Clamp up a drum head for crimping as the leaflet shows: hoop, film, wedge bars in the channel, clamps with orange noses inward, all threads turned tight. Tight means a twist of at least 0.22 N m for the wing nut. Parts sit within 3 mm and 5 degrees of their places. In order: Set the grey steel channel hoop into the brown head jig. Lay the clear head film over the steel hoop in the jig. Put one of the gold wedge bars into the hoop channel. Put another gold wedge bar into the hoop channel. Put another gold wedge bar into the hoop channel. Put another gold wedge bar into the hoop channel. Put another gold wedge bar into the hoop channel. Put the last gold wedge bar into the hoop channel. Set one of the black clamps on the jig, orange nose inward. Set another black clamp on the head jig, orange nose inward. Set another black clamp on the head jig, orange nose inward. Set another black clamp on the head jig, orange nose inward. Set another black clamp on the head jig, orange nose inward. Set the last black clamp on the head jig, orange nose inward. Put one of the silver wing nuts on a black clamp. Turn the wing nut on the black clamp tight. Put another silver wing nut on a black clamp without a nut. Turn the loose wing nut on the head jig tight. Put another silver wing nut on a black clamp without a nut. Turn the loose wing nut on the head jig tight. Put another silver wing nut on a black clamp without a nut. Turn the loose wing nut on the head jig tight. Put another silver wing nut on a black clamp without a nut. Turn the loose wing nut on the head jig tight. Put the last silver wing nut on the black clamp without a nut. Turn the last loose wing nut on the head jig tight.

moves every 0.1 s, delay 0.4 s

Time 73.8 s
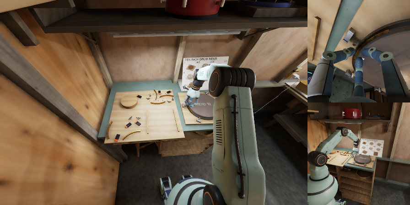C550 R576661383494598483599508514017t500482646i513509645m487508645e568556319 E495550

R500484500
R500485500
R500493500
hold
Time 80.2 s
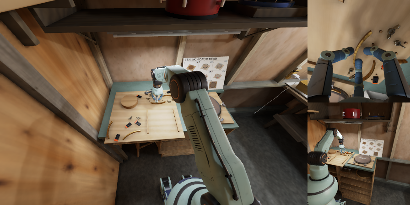C550 R508661394500600499505501600025t500479646i518511646m482510646e533563320 E495550

R500515501
R501518501
R501517500
R500515500
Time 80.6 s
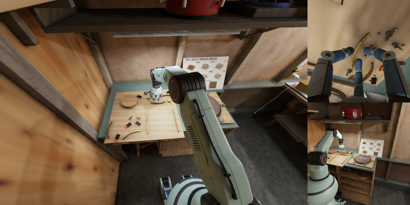C550 R508661394500600499505501600025t500479646i518511646m482510646e533563320 E495550

R500512500
R500506500
hold
Ri500500501
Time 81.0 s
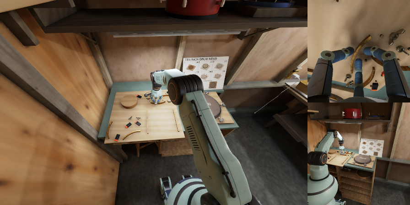C550 R508669394500600499505501600025t500479646i518511646m482510646e532567321 E495550

Rt500504501i497498501m503499501
hold
Rt500505500i496498500m504498500
Rt500506500i495497500m505497500
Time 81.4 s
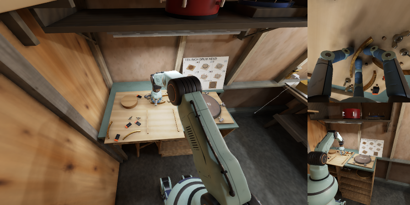C550 R508671395500600500505500600025t500479646i518510646m482510646e532568322 E495550

Rt500506500i495497500m505497500
Rt500506500i496497500
Rt500502499i499499499m501499499
Rt500505497i495497497m505497497
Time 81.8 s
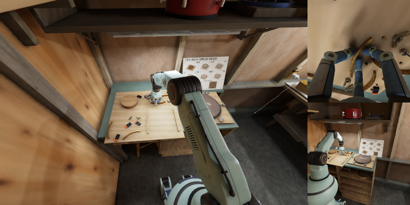C550 R508671395500600500505500600016t500484647i514508647m486508647e532568322 E495550

Rt500508495i491494494m509494494
Rt500510495i490493494m510493494
Rt500509496
hold
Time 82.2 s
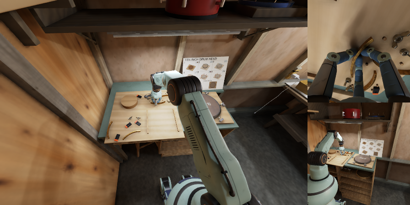C550 R508671394500600499505501600010t500487647i511507646m489507646e532568322 E495550

hold
hold
R500491501
R502480500
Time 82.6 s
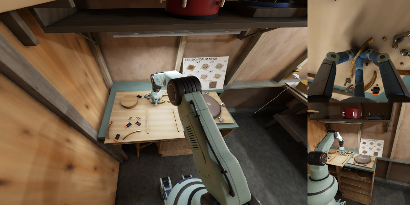C550 R508671394500600499505501600004t500488646i506506644m493506644e532568322 E495550

R512467496501502500500
R525461489500504500500
R537463484500506500500
R546471481500507499500
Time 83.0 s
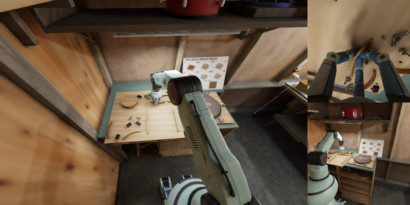C550 R508668394500600499505501600004t500488647i506506644m493506644e533567321 E495550

R551479479499509499500
R552485478499510500500
R554492477499510500500
R554497477499511500500
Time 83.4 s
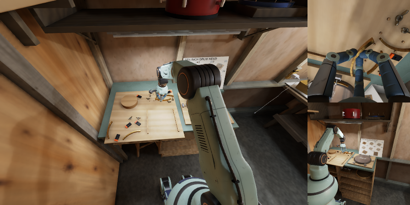C550 R524652388500600500513500599004t500488647i506506644m493506644e541548313 E495550

R554501477499512499500
R554503477499512499500
R554506477500512500500
R553507478500513500500
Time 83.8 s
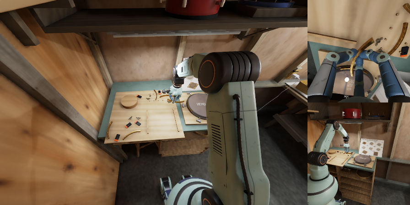C550 R545648380499600500527501596004t500488647i506506644m493506644e550539308 E495550

R551510478499513499500
R547511480499512499500
R536510485500509499500
R523506490500506499500
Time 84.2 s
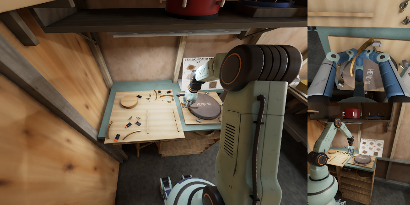C550 R572650369499600500547501589004t500488647i506506644m493506644e563533302 E495550

R511503495
hold
R500500500
hold
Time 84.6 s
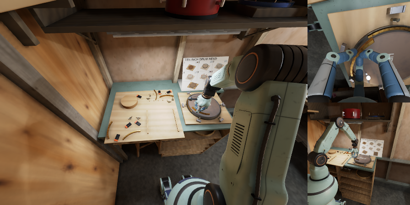C550 R587654362499600500558501581004t500488647i506506644m493506644e569533301 E495550

R500500499500500501500
R502504498500499507500
R505509497501498513500
R505511498502499512500
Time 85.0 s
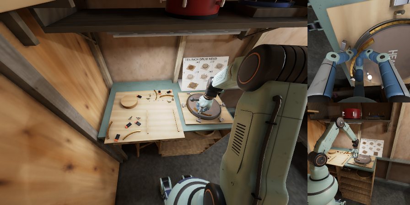C550 R589655361500600499559501581004t500488647i506506644m493506644e571533301 E495550

R504511499502499508500
R501511499
R500510500500500501500
R500506500
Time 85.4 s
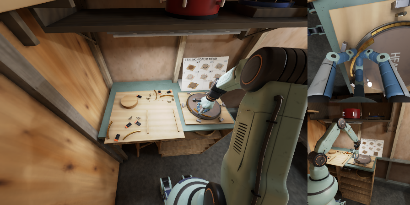C550 R590658360486599501557508582004t500488647i506506644m493506644e575536302 E495550

hold
hold
hold
Rt500507496i496496497m504496497
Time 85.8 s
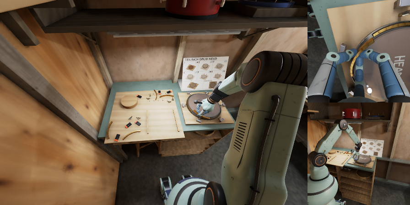C550 R590662360482598501556509582004t500488647i506506644m493506644e578538304 E495550

Rt500502498i502499500m499499500
Rt500496500i508502502m492502502
Rt500494500i510504502m490503502
Rt500494500i510504502m490504502
Ri506502501m492504502
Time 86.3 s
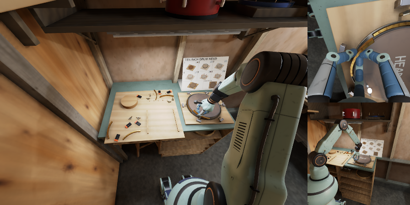C550 R590662360482598501556509582004t500488646i506506644m493506644e578538304 E495550

Rt500499500i502501501m493504502
Rm493503502
hold
Rm494503503
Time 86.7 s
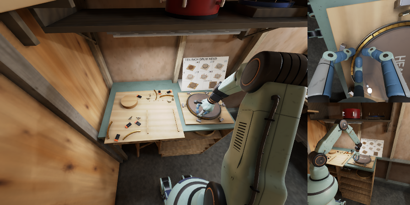C550 R590662360482598501556509582017t500482646i515509646m487508645e578538304 E495550

R500499500m494503503
R500496500
R500491500m495503503
R500484500m500500501
R500485500m504498499
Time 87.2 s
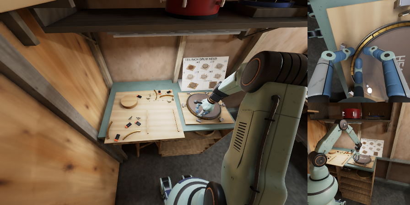C550 R590661360482598501556509582023t500481646i517510647m483510646e578538304 E495550

R500492500
Rm504498498
hold
hold
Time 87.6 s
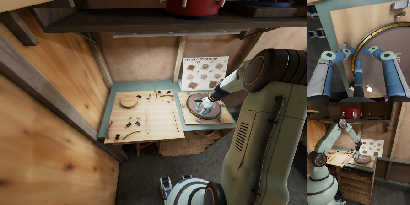C550 R590657360482598501556509582026t500481646i517510647m479512649e577536302 E495550

R500496500t500499500i501500500m499501500
R500492500
hold
Rt500499500
R500500500
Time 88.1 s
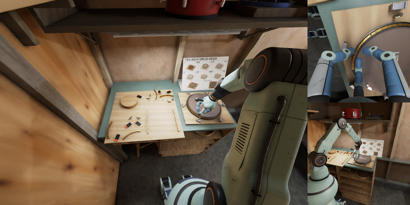C550 R590655360482598501556509582022t500481646i517510647m483509647e576534301 E495550

hold
B501500500
B509497500
B523492500
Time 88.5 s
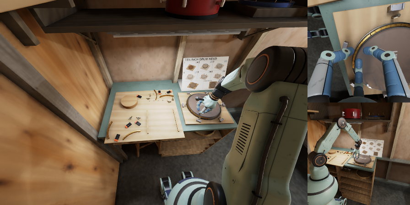C550 R590653360482598501556509582025t500480647i518510647m482510647e576534300 E495550

B536488500
B541486500
B536488500
B522493500
hold
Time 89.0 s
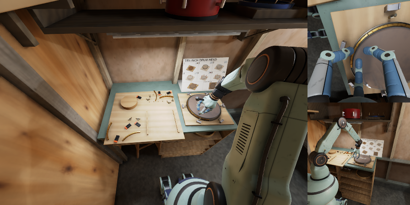C549 R590653361483598502556509582025t500479647i518510647m482510647e577533304 E495550

hold
hold
hold
hold
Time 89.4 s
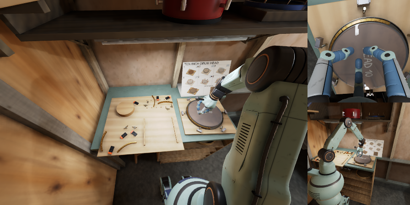C550 R590654360482598500556510582025t500479647i518510647m482510647e576534299 E495550

hold
hold
hold
hold
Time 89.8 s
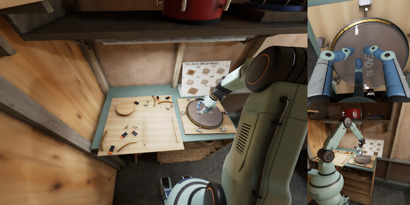C550 R590653360482598501556509582025t500479647i518510647m482510647e576534300 E495550

R489500505501491499500
R476500510503481498500
R461500517505470497500
R450500522506462496500
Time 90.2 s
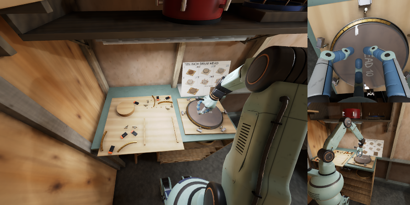C550 R590653360482598501556509582025t500479647i518510647m482510647e576534300 E495550

R444501524505457496500
R442501525505456496500
R441501525504456496500
R442501525504457496500
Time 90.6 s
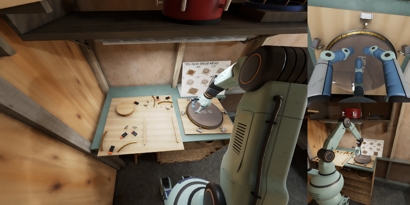C550 R577653366486599501525503597025t500479647i518510647m482510647e568534303 E495550

R442502525503458497500
R442504525502458498500
R443507525502460498500
R444509525502462498500
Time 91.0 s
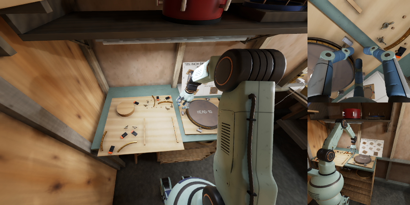C550 R552654377493600500459497591025t500479647i518510647m482510647e555539308 E495550

R444512525501464498500
R448514523501467499500
R461512517501475499500
R475508511501484500500
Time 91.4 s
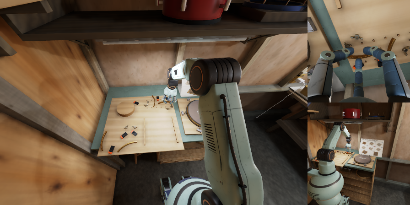C550 R526656387497600500413498550025t500479647i518510647m482510647e541551315 E495550

R487503506500492500500
hold
hold
R501500500
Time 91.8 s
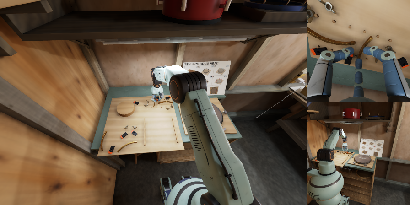C550 R508660395500600500401501511025t500479647i518510647m482510647e533563320 E495550

R501502500
R501511500
R501521500
R501523500500499501500
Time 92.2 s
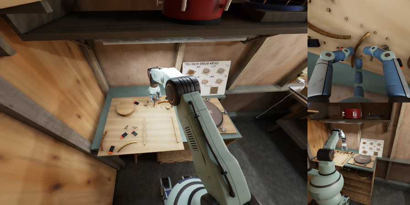C550 R504661397501600500400501503025t500479647i518510647m482510647e531567321 E495550

R501518500
R500510500501500500500
hold
hold
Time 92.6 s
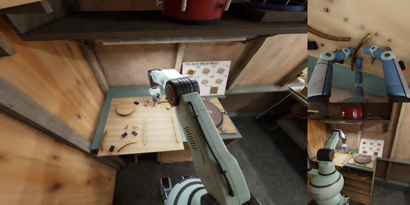C550 R505666397501600500400501504025t500479647i518510647m482510647e531569322 E495550

Ri500501500
Rt500505500i495498500m504498500
hold
Rt500505500m504498500
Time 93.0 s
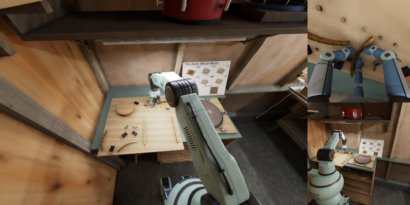C550 R505671397500600500400500503025t500479647i518509647m482510646e530571323 E495550

Rt500505500i496498500m504498500
Rt500505500i496498500m504498500
Rt500505500i496497500m504498500
Rt500501500i498499500
Rt500504498i496497498m504497498
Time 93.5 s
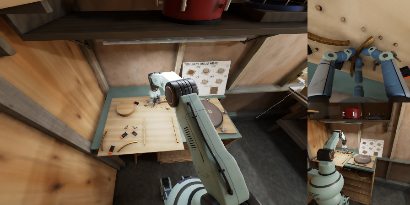C550 R505671397500600500400500503016t500484647i514508647m486508646e530571322 E495550

Rt500507496i492495495m507495495
Rt500509495i490493493m510493493
hold
Rt500509496i493494496m507494496
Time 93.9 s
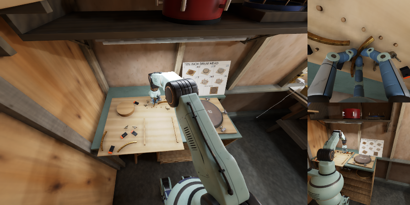C550 R505670397500600500400500503010t500487647i511507647m489507647e530571323 E495550

hold
hold
R500489500
R503476498
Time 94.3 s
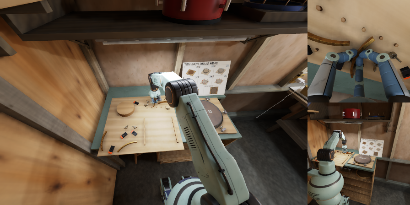C550 R505671397500600500400500503004t500488646i506506644m493506644e530571322 E495550

R515464492500503500500
R530459484500506500500
R543463477499509500500
R550472473499510500500
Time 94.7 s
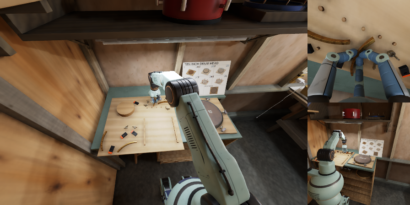C550 R505668397500600500400500503003t500488646i506506645m493506645e531570322 E495550

R554481471500512500500
R556488470500513500500
R558494469499514499500
R558498470499515499500
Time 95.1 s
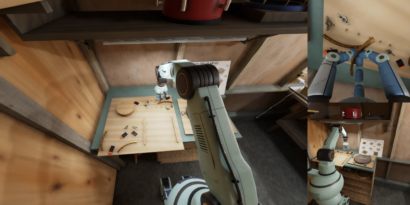C550 R522651388500600500401500515003t500488646i506506645m493506645e541547313 E495550

R558500470499516500500
R557500470499516500500
R557499469499517499500
R557499469500518499500
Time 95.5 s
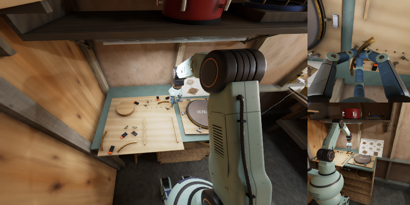C550 R544648376500600501406500533003t500488646i506506645m493506645e550537306 E495550

R557501470500519499500
R557502470499519499500
R557505470499520499500
R556508471500519499500
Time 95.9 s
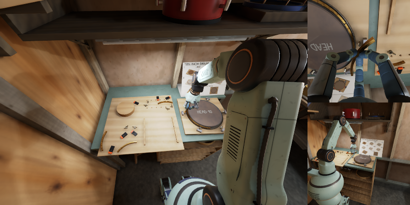C550 R570648363500600500417499556003t500488646i506506645m493506645e560529298 E495550

R555511471500519499500
R551512473500519499500
R539511480500514499500
R526508487499509499500
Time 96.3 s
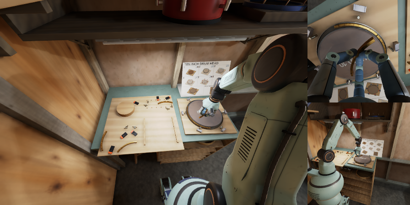C550 R595650350500600500437500577003t500488647i506506645m493506645e571526292 E495550

R513504493499505499500
hold
hold
hold
